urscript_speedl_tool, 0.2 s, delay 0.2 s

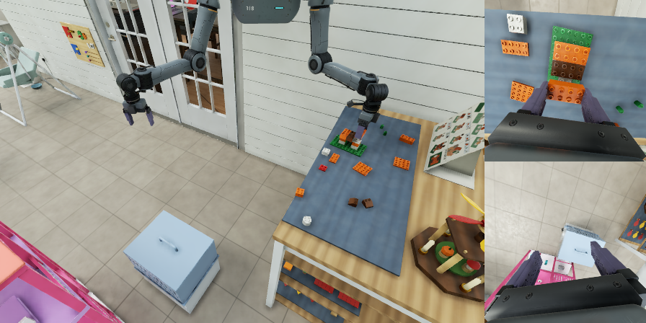R -520 691 1004, 0 100 0, 100 0 -6, 94. L 555 725 935, 0 100 0, 63 0 77, 63. Base. Camera 1698, -2 70 72, 100 2 0

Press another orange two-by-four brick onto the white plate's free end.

speedl(in_tool([0.000, 0.000, 0.000, 0.00, 0.00, 0.00]), a=5) # right
rq_move(0) # right
speedl(in_tool([-0.002, 0.000, 0.010, 0.00, 0.00, 0.00]), a=5) # left
rq_move(112) # left
set_base([0.000, 0.000, 0.00])
